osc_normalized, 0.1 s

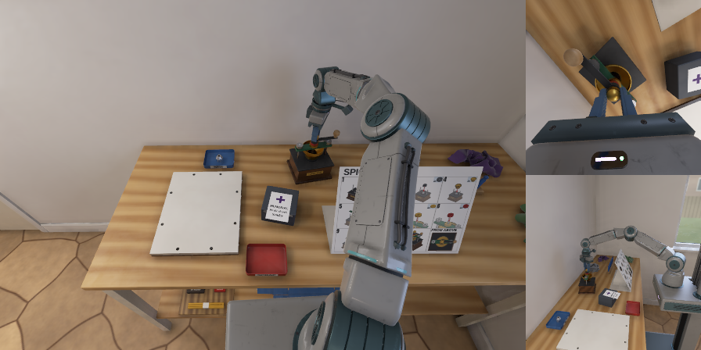R 723 -88 191, 0 0 -100, -88 47 0, 23. Base. Head -3 49. Camera 2 147 800, 66 -3 -75, -5 -100 0

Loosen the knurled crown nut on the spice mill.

[0.000, 0.000, 0.000, -0.001, -0.001, 0.362, 1.00, 0.000, 0.000, 0.000, 0.000, 0.000]
